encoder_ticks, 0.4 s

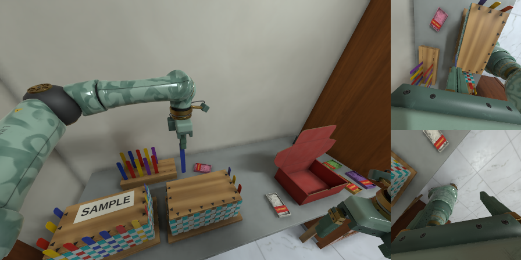R joints 116 68 -109 131 -117 102 -150, 357 -282 1038, 0 0 -100, 0 -100 0, 110. L joints 110 38 -95 98 138 -113 39, 485 180 1100, 0 1 -100, -85 -53 -1, 0. Torso joints 353. Base. Camera 146 27 1409, 80 25 -55, 30 -95 0
3363,2822,808,3542,718,3210,342,110,3299,2483,970,3168,3618,759,2492,0,353,0,0,2048

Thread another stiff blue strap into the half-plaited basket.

3363,2823,808,3542,718,3210,342,110,3354,2381,962,3247,3656,811,2641,0,353,0,0,2048
